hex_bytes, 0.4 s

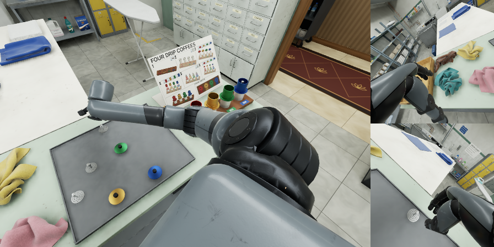R -380 558 507, -2 100 2, -72 -3 69, 22, tips 17 27 123, 25 66 124, 6 67 125, -13 41 66. L -586 296 -209, 0 100 0, 89 0 -46, 96, tips 17 13 122, 29 -106 123, 6 -107 125, -18 -107 121. Base. Head -52 50. Camera 660, 0 77 64, 100 0 0

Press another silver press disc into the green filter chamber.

94B8AB9207FA80C7BCC34800800800800800800800800800800800800800800800800800800000800800800800800800800800800800800800800800800800800
